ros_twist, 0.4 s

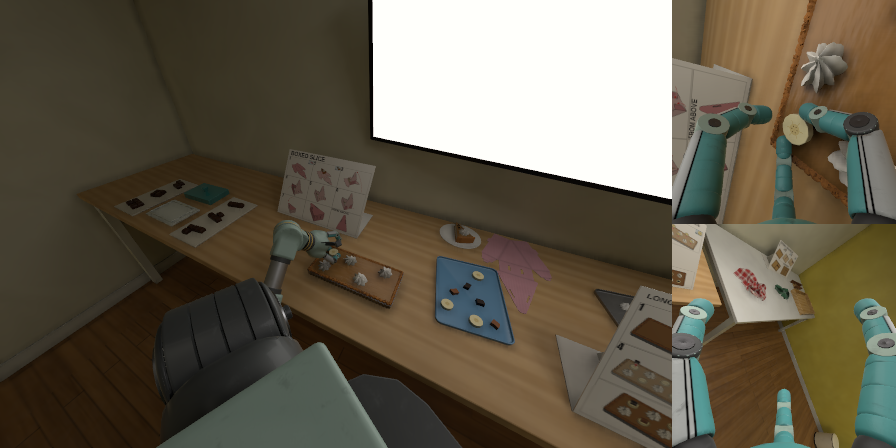R 258 -469 581, 84 -45 -29, -32 -86 40, 142, tips 0 -82 147, 71 41 147, -71 41 147. L 396 567 55, 73 11 -67, -21 -90 -37, 35, tips 0 26 146, 19 -11 145, -24 -14 147. Base. Head 56 37. Camera 71 74 620, 44 66 -61, 83 -56 0

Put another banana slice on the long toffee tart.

right_twist: {linear: {x: 0.000, y: 0.000, z: 0.000}, angular: {x: 0.00, y: 0.00, z: 0.00}}
right_gripper: {position: 0.142}
right_thumb: {thumb_x: 0.000, thumb_y: 0.000, thumb_z: 0.000}
right_index: {index_x: 0.000, index_y: 0.000, index_z: 0.000}
right_middle: {middle_x: 0.000, middle_y: 0.000, middle_z: 0.000}
left_twist: {linear: {x: 0.045, y: -0.039, z: 0.125}, angular: {x: 0.00, y: 0.00, z: -0.16}}
left_gripper: {position: 0.045}
left_thumb: {thumb_x: 0.000, thumb_y: 0.007, thumb_z: 0.000}
left_index: {index_x: 0.013, index_y: -0.007, index_z: 0.003}
left_middle: {middle_x: -0.003, middle_y: -0.002, middle_z: 0.000}
cmd_vel: {linear: {x: 0.000, y: 0.000}, angular: {z: 0.000}}
head: {pan: 0.00, tilt: 0.00}
